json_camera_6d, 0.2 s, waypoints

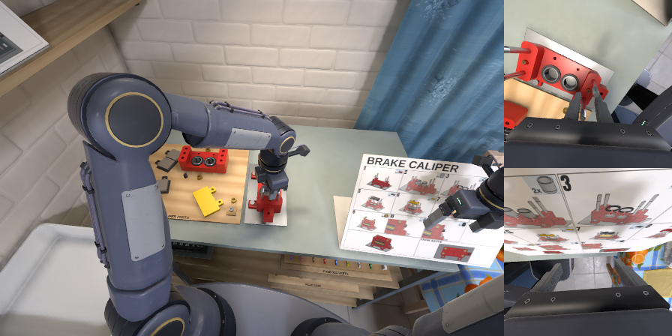R 493 141 547, 1 63 77, 100 6 -6, 100. L 55 70 671, 1 64 77, 28 74 -61, 25. Base. Head 12 50. Camera 1501, 0 -64 -77
{"right": {"position": [0.493, 0.141, 0.547], "rotation": [0.083, -0.770, 0.632, 0.997, 0.061, -0.057], "gripper": 0.100}, "left": {"position": [0.055, 0.070, 0.671], "rotation": [0.959, -0.222, 0.176, 0.283, 0.736, -0.614], "gripper": 0.025}, "base": [0.000, 0.000, 0.000], "head": [0.203, 0.878]}

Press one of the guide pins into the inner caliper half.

{"right": {"position": [0.493, 0.120, 0.521], "rotation": [0.083, -0.769, 0.633, 0.997, 0.060, -0.057], "gripper": 0.100}, "left": {"position": [0.037, 0.038, 0.640], "rotation": [0.959, -0.221, 0.176, 0.283, 0.736, -0.615], "gripper": 0.026}, "base": [0.000, 0.000, 0.000], "head": [0.203, 0.878]}
